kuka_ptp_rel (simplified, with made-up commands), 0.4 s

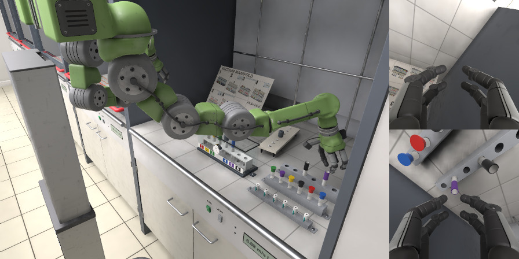R joints 22 41 25 33 148 94 73, 704 -460 136, 30 -18 -94, 54 84 1, 24, tips 19 -20 147, 18 20 147, -18 19 146, -18 -19 147. L joints 30 -7 67 75 125 142 34, 510 441 267, 37 21 -90, -50 87 -1, 29, tips 18 22 147, 18 -23 146, -18 -22 146, -18 22 146. Torso joints 836. Base. Camera -170 -800 695, 53 72 -46, 80 -60 -1

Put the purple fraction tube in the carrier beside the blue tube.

R: PTP_REL {A1 0.03, A2 0.21, A3 -0.21, A4 -0.14, A5 0.09, A6 -0.16, A7 0.05}
R: GRIP(24.0)
L: PTP_REL {A1 -0.10, A2 0.02, A3 0.00, A4 -0.03, A5 -0.07, A6 -0.01, A7 0.06}
L: GRIP(29.4)
